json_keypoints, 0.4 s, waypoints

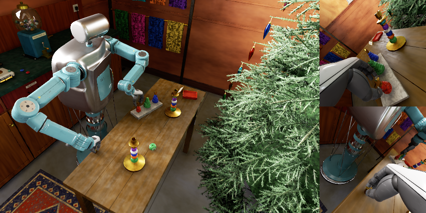R 230 -412 25, 0 0 -100, 8 100 0, 2, tips 15 37 124, 24 52 126, 6 55 124. L 375 -13 107, 0 1 -100, -41 -91 -1, 35, tips 15 -22 124, 24 -72 125, 6 -72 125. Base. Camera 704 -1074 1010, -12 76 -64, 98 21 6
{"right": {"points": [229.9, -412.4, 145.3, 229.0, -423.3, 25.3, 230.8, -401.6, 25.3], "thumb": [15.2, 36.9, 124.4], "index": [24.3, 52.0, 125.6], "middle": [6.3, 55.3, 124.3]}, "left": {"points": [374.7, -13.8, 227.1, 363.4, -37.8, 106.9, 385.7, 12.4, 107.3], "thumb": [15.4, -21.7, 123.9], "index": [24.1, -71.5, 125.0], "middle": [6.0, -71.6, 124.7]}, "base": [0.0, 0.0, 0.000]}

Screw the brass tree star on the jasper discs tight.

{"right": {"points": [230.0, -412.4, 145.6, 229.1, -422.4, 25.6, 230.8, -402.5, 25.6], "thumb": [17.2, 47.9, 120.4], "index": [22.5, 45.9, 123.6], "middle": [6.0, 51.6, 122.4]}, "left": {"points": [375.8, -13.2, 227.1, 368.9, -26.1, 107.0, 382.3, 2.0, 107.2], "thumb": [15.4, -32.8, 123.9], "index": [24.1, -58.3, 125.1], "middle": [6.0, -58.4, 124.8]}}
